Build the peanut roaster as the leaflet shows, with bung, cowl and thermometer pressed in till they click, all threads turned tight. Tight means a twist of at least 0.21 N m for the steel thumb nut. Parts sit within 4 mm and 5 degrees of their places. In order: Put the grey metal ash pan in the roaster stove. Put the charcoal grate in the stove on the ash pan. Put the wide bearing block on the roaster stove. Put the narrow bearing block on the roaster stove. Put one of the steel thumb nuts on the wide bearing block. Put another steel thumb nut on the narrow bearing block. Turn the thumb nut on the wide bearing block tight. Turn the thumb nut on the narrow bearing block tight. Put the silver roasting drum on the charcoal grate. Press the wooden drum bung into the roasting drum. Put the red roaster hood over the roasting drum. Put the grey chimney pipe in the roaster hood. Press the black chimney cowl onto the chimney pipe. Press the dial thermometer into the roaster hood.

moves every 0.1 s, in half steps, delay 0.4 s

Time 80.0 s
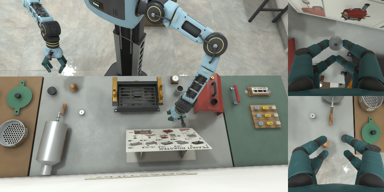C568 R402736375487587452401485499035t519474631i519525631m481526631r481474631e367692465 L564768321500600499402500480021t519518631i519481631m481494627r481506626e588659371

L392412473503514500500
L404418475501512502500
L418430479500510500500
L440450487500508500500
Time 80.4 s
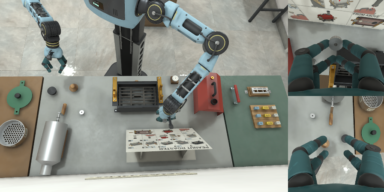C568 R402736375487587452401485499035t519474631i519525631m481526631r481474631e367692465 L546752316501600499401500488021t519518631i519481631m481494627r481506626e587661369

L460466492
L479482497
hold
hold
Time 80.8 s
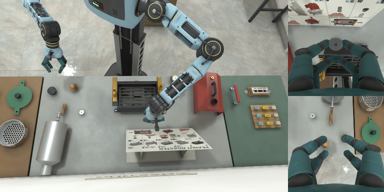C568 R402736375487587452401485499035t519474631i519525631m481526631r481474631e367692465 L529738311501600500400501495021t519518631i519481631m481494627r481506626e582666363

hold
hold
hold
hold
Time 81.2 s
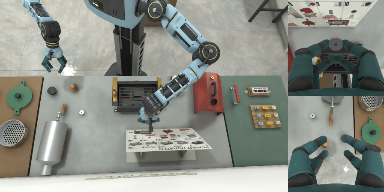C568 R402736375487587452401485499035t519474631i519525631m481526631r481474631e367691465 L526735310501600500400501496021t519518631i519481631m481494627r481506626e580667362

L499500506
hold
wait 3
B500498505
B500496513
